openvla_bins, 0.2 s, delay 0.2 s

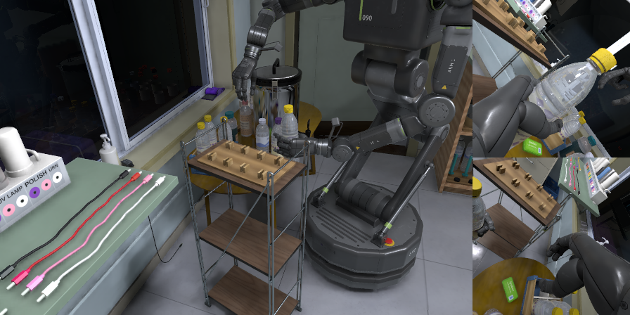R 45 -244 1305, 6 85 53, -57 46 -68, 44, tips 15 17 125, 24 76 126, 7 76 126, -10 40 66, -21 39 59. L 173 -83 1255, -58 -38 72, 82 -31 49, 27, tips 15 -22 124, 24 -75 128, 4 -51 115, -12 -51 117, -28 -91 108. Base. Camera 1278, -6 -86 -51

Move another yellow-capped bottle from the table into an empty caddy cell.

145 127 103 125 104 113 116 128 128 128 128 128 128 128 128 128 128 128 128 128 128 128 127 127 128 128 129 128 32 128 128 128 128 128 128 128 129 127 128 129 128 128 128 128 128 128 128
